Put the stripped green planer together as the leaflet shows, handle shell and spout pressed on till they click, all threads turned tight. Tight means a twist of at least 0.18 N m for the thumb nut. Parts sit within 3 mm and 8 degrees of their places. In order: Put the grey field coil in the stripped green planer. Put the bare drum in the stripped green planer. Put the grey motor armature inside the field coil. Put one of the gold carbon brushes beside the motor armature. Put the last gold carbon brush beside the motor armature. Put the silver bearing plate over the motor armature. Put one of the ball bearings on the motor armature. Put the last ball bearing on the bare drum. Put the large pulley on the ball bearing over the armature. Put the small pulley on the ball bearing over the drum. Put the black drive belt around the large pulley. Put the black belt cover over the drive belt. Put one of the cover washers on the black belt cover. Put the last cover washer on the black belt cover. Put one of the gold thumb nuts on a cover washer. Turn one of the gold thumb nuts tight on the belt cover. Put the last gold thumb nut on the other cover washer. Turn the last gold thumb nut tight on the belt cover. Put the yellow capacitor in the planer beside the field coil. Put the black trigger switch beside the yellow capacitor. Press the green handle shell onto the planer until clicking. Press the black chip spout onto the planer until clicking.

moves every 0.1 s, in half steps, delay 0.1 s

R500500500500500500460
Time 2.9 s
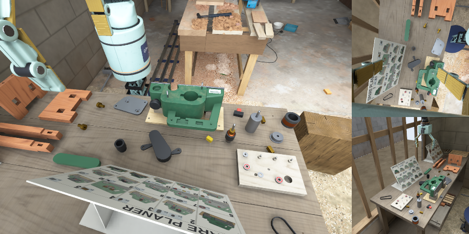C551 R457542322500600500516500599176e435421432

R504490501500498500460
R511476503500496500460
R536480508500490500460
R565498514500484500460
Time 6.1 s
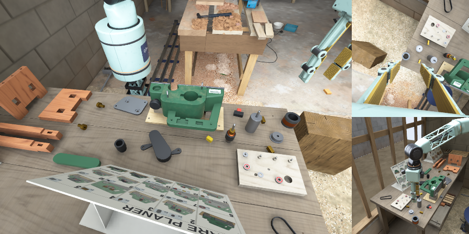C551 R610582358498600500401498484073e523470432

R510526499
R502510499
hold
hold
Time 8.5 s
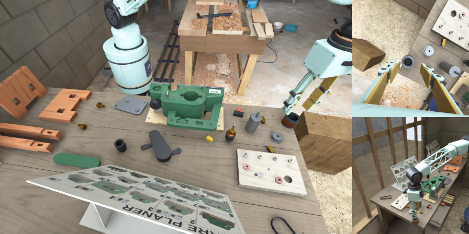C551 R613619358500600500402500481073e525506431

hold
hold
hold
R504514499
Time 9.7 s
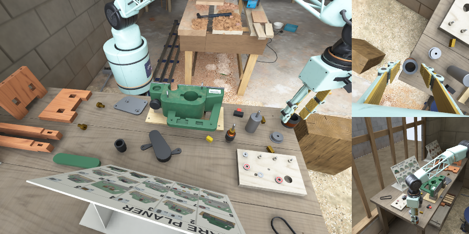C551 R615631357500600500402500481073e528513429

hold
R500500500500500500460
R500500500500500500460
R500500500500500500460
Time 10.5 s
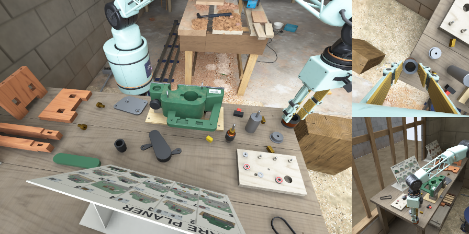C551 R615631357500600500402500481053e528512429

R500482500500500500490
R498460501
R492428500500502500500
R484408501500504500500
R465398502500506500500
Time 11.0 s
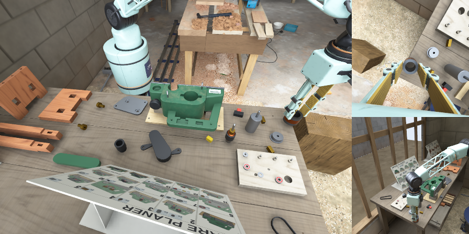C551 R614622357500600499402500482053e525506431

R445402504500508500500
R421414508502508499500
R404428508502508501500
R392446508503510503500
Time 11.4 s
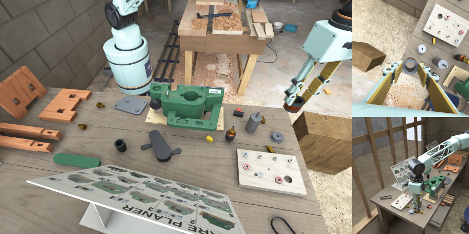C551 R602604358501600499401501487053e513488436

R388456509503510503500
R386464510503510503500
R386462510501510504500
R386462510501512504500
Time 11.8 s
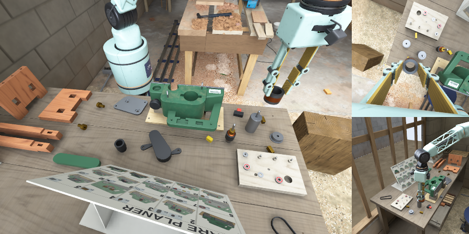C551 R579595360502600499400502494053e496471441

R386462510504512505500
R385462508504510505500
R385464508503510503500
R385464508501510504500
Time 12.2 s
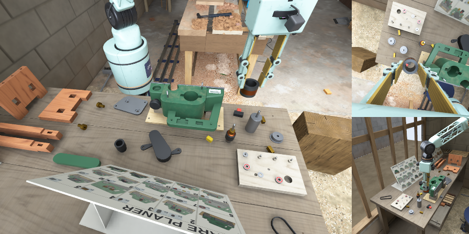C551 R559589362502600499400502501053e484462445

R385464508501510504500
R386464510502510506500
R383468509502510506500
R386486510501510504500
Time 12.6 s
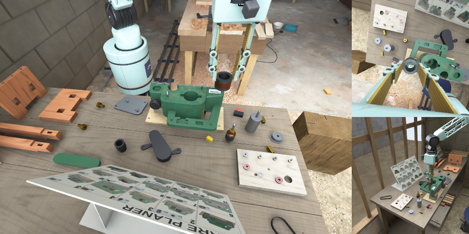C551 R532581364502600499400502509053e465449454

R394512508503508503500
R422546505503506503500
R453566502501504504500
R482564501
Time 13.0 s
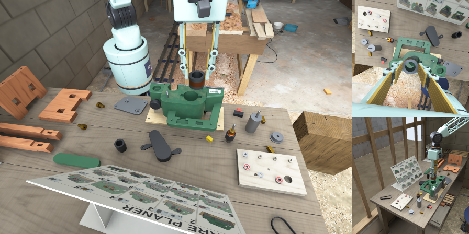C551 R515584365502600500401502514053e458446455

R494544500499502504500
R500520500
R500506500
hold
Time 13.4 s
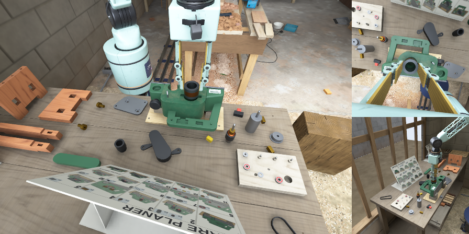C551 R512594366500600500401500516053e460448452

hold
R500504500
R498510501
R498514499
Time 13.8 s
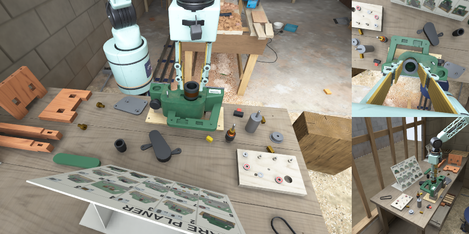C551 R512594366500600500401500516053e460448452

R500516500
R500526500
R500534500
R500532500
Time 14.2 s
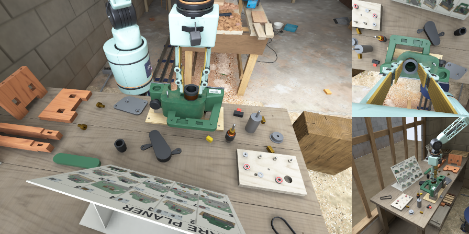C551 R512600366500600500401500516053e461450449

R500522500
R500510500
hold
R500498500
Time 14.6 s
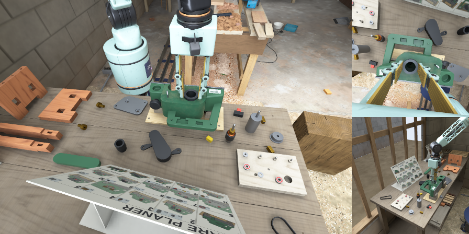C551 R512604366500600500401500516053e462451448

hold
R500500500500500500510
hold
hold
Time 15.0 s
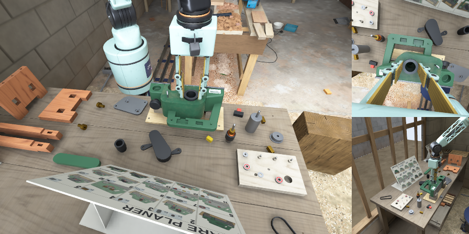C551 R512604366500600499401500516054e462451448

hold
R500498500500500500463
R502484499
R508468498
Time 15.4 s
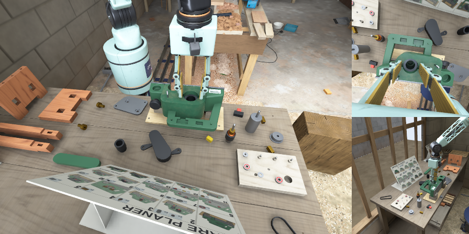C551 R512604366500600500401500516061e462450448

R533464492500498500500
R565472486500494500500
R594486480501492502500
R606496476501492502500
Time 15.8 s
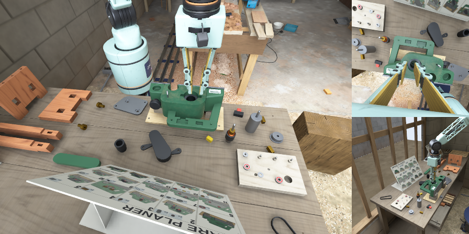C551 R521597364500600499401500513027e467452448

R613502474502492499500
R613502474501490498500
R613502474499488496500
R613504474499490496500
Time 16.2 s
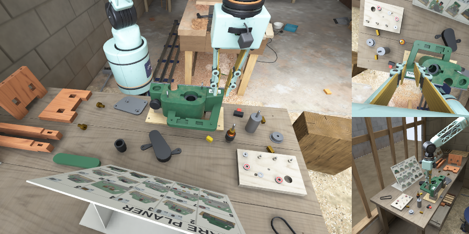C551 R543596358499600501400499507027e480462441

R614502476499490496500
R611504474499490496500
R596512479497492497500
R578526482
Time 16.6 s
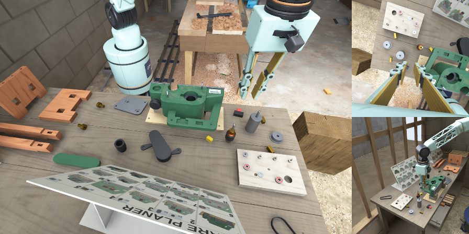C551 R565596353499600501400499500027e494474435

R547532490499498496500
R519532494499498496500
R502520499
R501508502
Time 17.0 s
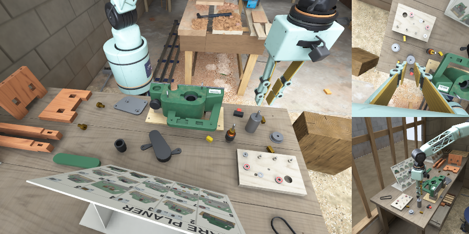C551 R573602351499600501400499499027e499479433

R500500500
hold
R499504498
R498512494
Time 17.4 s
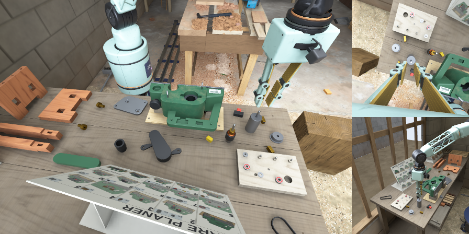C551 R574603352500600500400500498027e498478433

R499524490
R499538490
R500546492
R499546496
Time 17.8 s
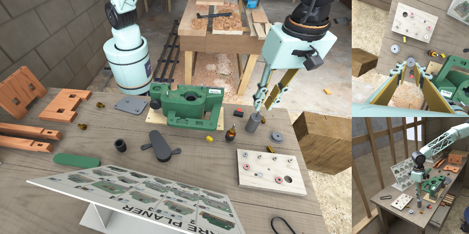C551 R573608350500600500400500498027e500481431

R499540498
R500530500
R500524500
R500516500
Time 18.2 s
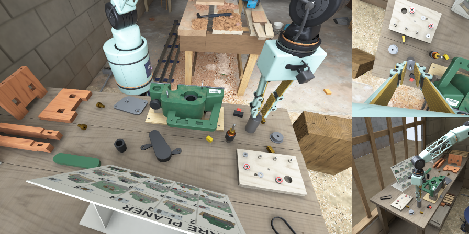C551 R573615349500600500400500498027e501483429

hold
hold
hold
R500500500499500498473
hold
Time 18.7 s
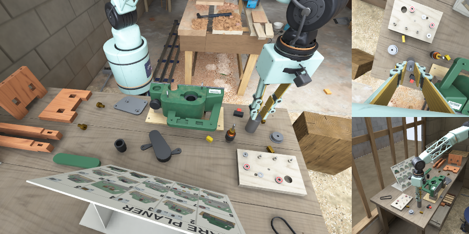C551 R573617349500600500400500498027e501484429

R500500500500500500500
hold
R500500500
hold
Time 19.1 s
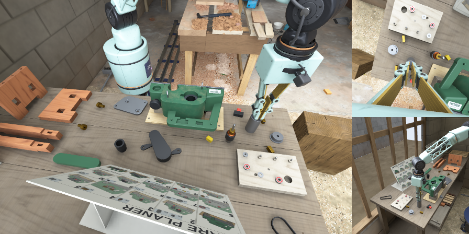C551 R573617349500600500400500498007e501484429

R500490500
R500472500
R498444501
R494418502500504500500
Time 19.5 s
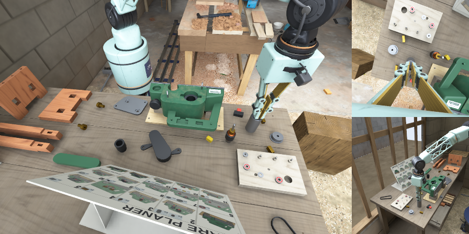C551 R573616349500600500400500498007e501483429

R485400507500506500500
R472390511500508500500
R457390517500510500500
R442398524500510500500
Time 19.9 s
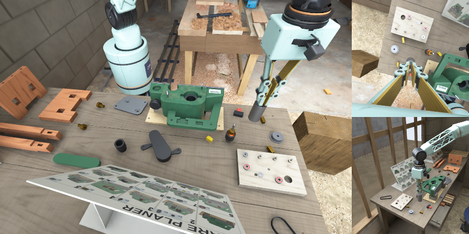C551 R570597351500600499400500502007e495475434

R430412530502510501500
R415424537502510501500
R405438539503512503500
R396450542503512503500
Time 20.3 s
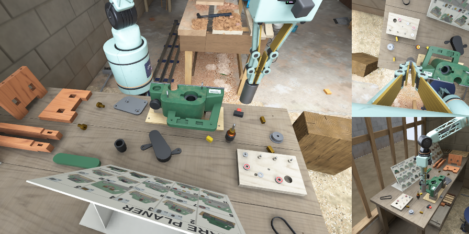C551 R554577357502600499401502510007e478458447

R394462543503512503500
R392470544503512503500
R392472544503512503500
R390472544504512505500
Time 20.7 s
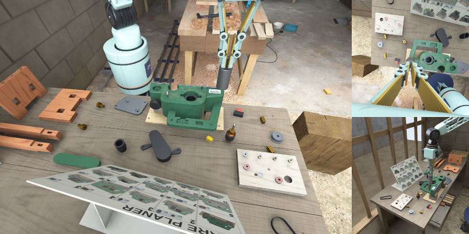C551 R533570366502600499402503519007e463446459

R390472544502512506500
R390474544502510506500
R393490545503510503500
R398516542503510503500
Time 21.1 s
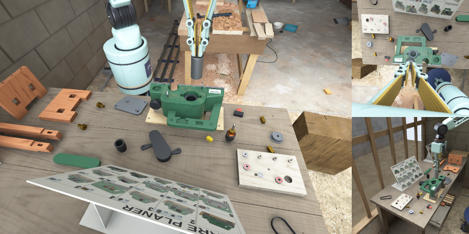C551 R513565374502600498403502526007e452439468

R418546533503508503500
R448568520502506506500
R476572510
R493558504502502506500
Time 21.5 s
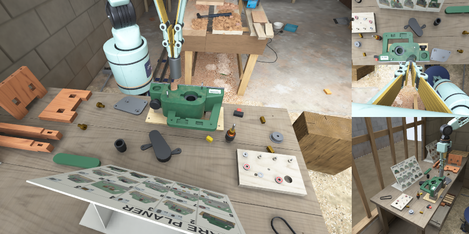C551 R496573380502600499405503532007e444436474

R499532502
R500512500
hold
hold
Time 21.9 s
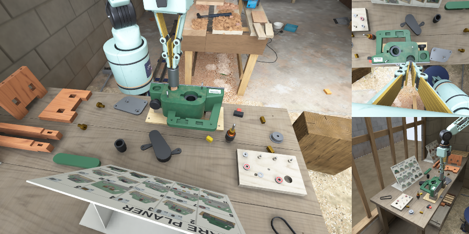C551 R496581381500600499405500533007e446437470

hold
R499500496
R495504491
R495508491
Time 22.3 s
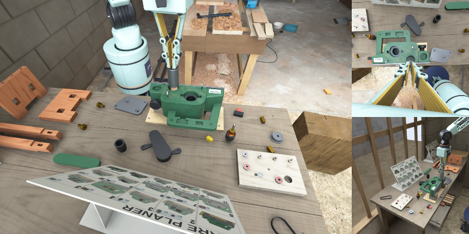C551 R495582380500600499405500533007e446437470

R496510493
R499512496
R499514498
R500518500
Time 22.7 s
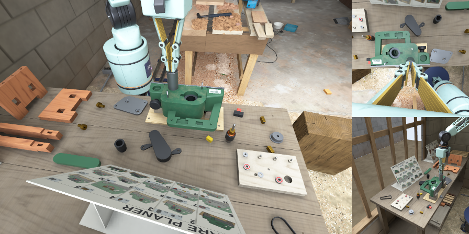C551 R495584379500600500406500533007e446438468

R501520502
R501514502
hold
R500498500
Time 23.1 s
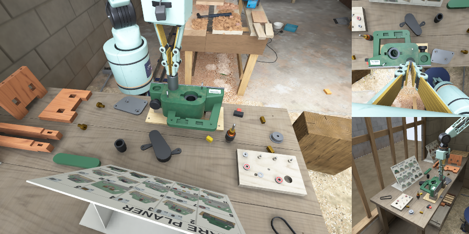C551 R495588379500600500405500533007e447439467

hold
R500502500
R500514500
R500528500
R500540500
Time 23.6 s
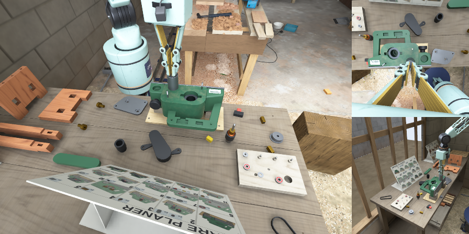C551 R495589379500600499405500533007e448439466

R500546500
R500548500
R500544500
R500532500
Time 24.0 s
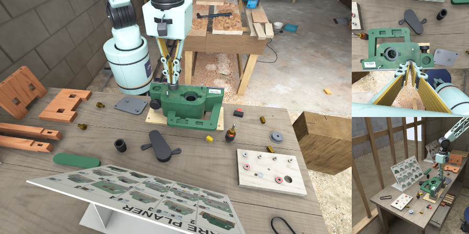C551 R495600379500600500405500533007e451442460

R500522500
hold
hold
R500500500
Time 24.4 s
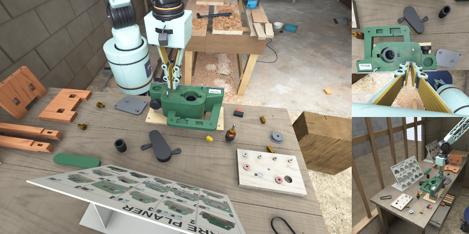C551 R495604379500600500405500533007e452443459

hold
R500502500500500500510
hold
hold
hold
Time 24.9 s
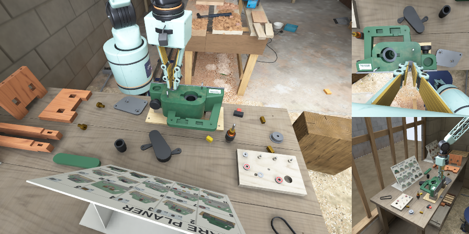C551 R495604379500600500405500533017e452443458

R500496500
R500482500
R500462500500500500509
R502442499
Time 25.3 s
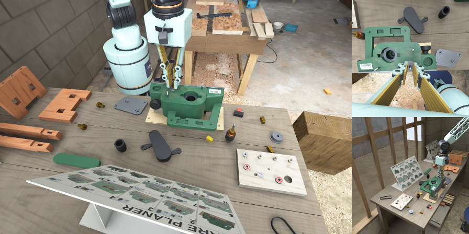C551 R495601379500600499405500533018e451442460

R508436493
R537454472
R568482450
R590508433
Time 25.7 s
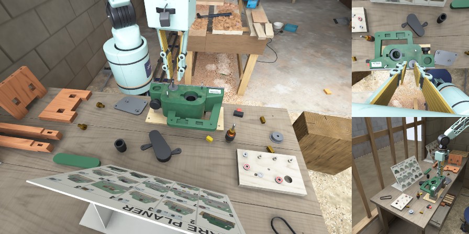C551 R502591374500600499406500533026e452442461

R593516430
R595518429
R597520428
R597520428
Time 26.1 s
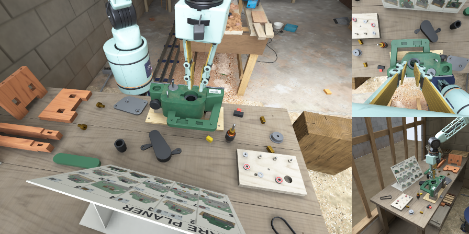C551 R521594360498600501406498533026e466453447

R597522428
R597520428
R596522431
R583528437
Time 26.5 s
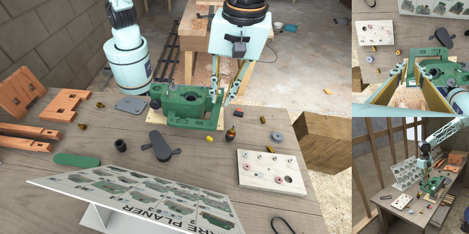C551 R540597346498600501406498533026e479466434

R566536448
R541538469
R519538488
R503524497
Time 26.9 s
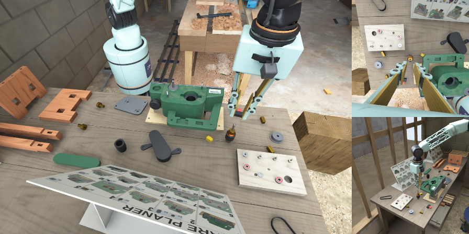C551 R550604339498600501406498533026e486476427

hold
R498500501
R500500500499500498500
R500502500
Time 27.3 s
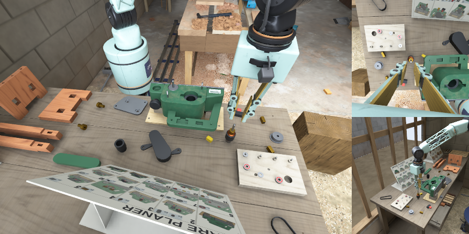C551 R550605339500600500405500533026e486475427

R496512495
R495524491
R495538489
R496546493
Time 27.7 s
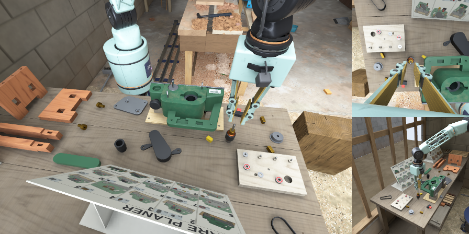C551 R549610337500600500406500533026e486477425

R497546497
R499542498
R500532500
R500524500
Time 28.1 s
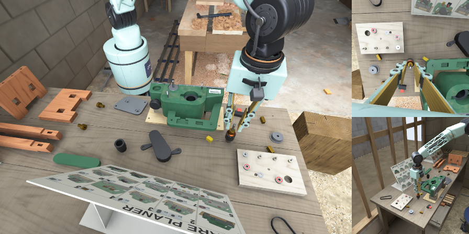C551 R548617337500600500405500533026e487479423

R500514500
hold
hold
R500500500500500500474
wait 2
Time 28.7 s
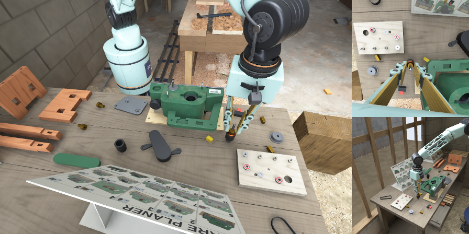C551 R548620337500600500405500533026e488480422

hold
hold
hold
R500498500
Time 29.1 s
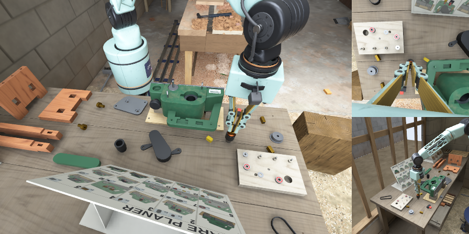C551 R548620337500600500405500533007e488480422

R500482500
R499462502
R495430504500502500500
R492410507499504498500
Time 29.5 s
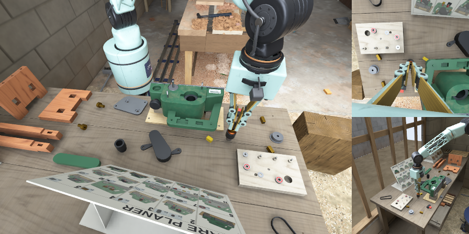C551 R548613337500600500406500533007e486478424

R481394514500506500500
R470392524500508500500
R455400537502510499500
R441408545502510499500
